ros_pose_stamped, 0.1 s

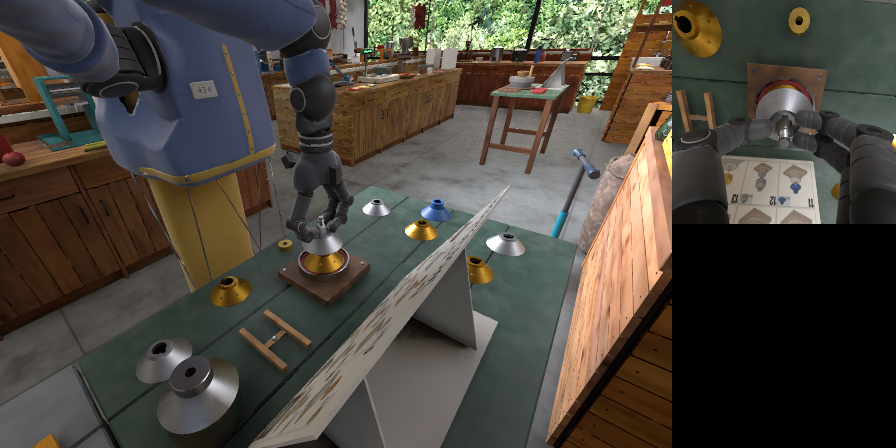R 626 -148 113, -1 0 -100, 3 100 0, 23, tips 0 -24 159, 15 22 160, -15 22 161. Base. Camera 977 -547 452, -53 67 -52, 80 60 -3
pose: {position: {x: 0.6259, y: -0.1479, z: 0.1128}, orientation: {x: -0.015, y: -1.000, z: 0.001, w: 0.005}}
gripper: {position: 0.0235}
thumb: {thumb_x: 0.0000, thumb_y: -0.0243, thumb_z: 0.1589}
index: {index_x: 0.0152, index_y: 0.0216, index_z: 0.1600}
middle: {middle_x: -0.0152, middle_y: 0.0219, middle_z: 0.1607}
base: {forward: 0.0000, left: 0.0000, turn_left: 0.000}

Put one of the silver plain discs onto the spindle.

pose: {position: {x: 0.6260, y: -0.1486, z: 0.1065}, orientation: {x: -0.015, y: -1.000, z: 0.001, w: 0.005}}
gripper: {position: 0.0085}
thumb: {thumb_x: 0.0000, thumb_y: -0.0188, thumb_z: 0.1557}
index: {index_x: 0.0152, index_y: 0.0169, index_z: 0.1579}
middle: {middle_x: -0.0152, middle_y: 0.0179, middle_z: 0.1592}
